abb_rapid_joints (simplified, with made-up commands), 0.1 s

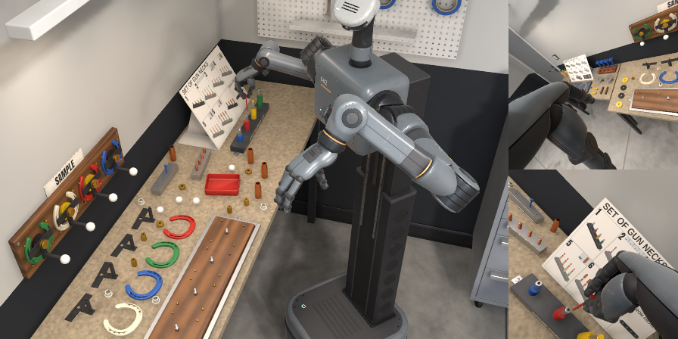R joints -47 15 53 126 51 -67 -7, 145 -624 1063, -3 0 -100, 82 -57 -2, 3, tips 16 35 124, 24 54 125, 6 55 124, -14 43 56. L joints 14 85 27 123 86 -96 34, 472 380 1431, 0 0 -100, -100 0 0, 96, tips 17 13 122, 29 -106 123, 6 -107 125, -18 -107 121. Torso joints 856. Base. Camera 1005 1250 2318, -33 -71 -63, -89 45 -3
T_ROB_R: MoveAbsJ [-47.4,14.6,53.1,125.8,50.6,-66.7,-6.6], v10, fine, tool0;
T_ROB_R: g_MoveTo 2.6;
T_ROB_R: Set_thumb [16.4,35.4,123.5];
T_ROB_R: Set_index [24.1,54.0,125.1];
T_ROB_R: Set_middle [5.6,55.0,124.2];
T_ROB_R: Set_ring [-13.6,42.7,56.1];
T_ROB_L: MoveAbsJ [13.8,84.8,27.2,122.7,86.1,-96.5,33.7], v10, fine, tool0;
T_ROB_L: g_MoveTo 96.0;
T_ROB_L: Set_thumb [16.9,12.7,121.9];
T_ROB_L: Set_index [29.1,-106.0,123.5];
T_ROB_L: Set_middle [5.6,-106.9,124.6];
T_ROB_L: Set_ring [-18.0,-107.0,121.0];
Set_torso [855.9];
Set_base [0.0,0.0,0.0];

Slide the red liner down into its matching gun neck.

T_ROB_R: MoveAbsJ [-47.1,13.8,52.7,125.6,49.8,-65.7,-6.7], v40, fine, tool0;
T_ROB_R: g_MoveTo 0.0;
T_ROB_R: Set_thumb [17.6,45.0,120.6];
T_ROB_R: Set_index [24.1,48.2,123.0];
T_ROB_R: Set_middle [5.6,50.9,122.2];
T_ROB_R: Set_ring [-13.4,42.3,56.4];
T_ROB_L: MoveAbsJ [13.9,84.9,27.2,122.7,86.1,-96.4,33.7], v10, fine, tool0;
